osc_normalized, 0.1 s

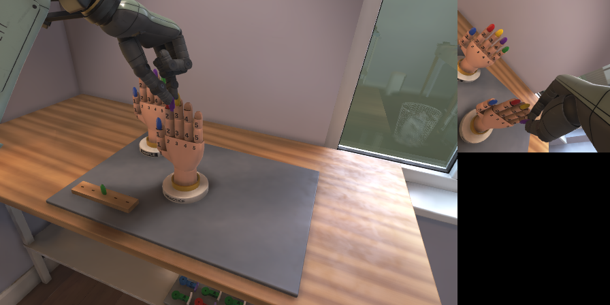R 638 -97 1028, 7 -36 -93, 99 -10 11, 0, tips 19 47 148, 22 65 150, 8 52 85, -13 49 75. Base. Camera 220 -391 1206, 80 32 -52, 40 -91 6

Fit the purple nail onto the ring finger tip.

[0.046, -0.017, -0.003, 0.000, 0.000, 0.000, 1.00, 0.000, 0.000, 0.000, 0.000, 0.000, 0.000, 0.000, 0.000, 0.000, 0.000, 0.000, 0.000, 0.000, 0.000, 0.000]
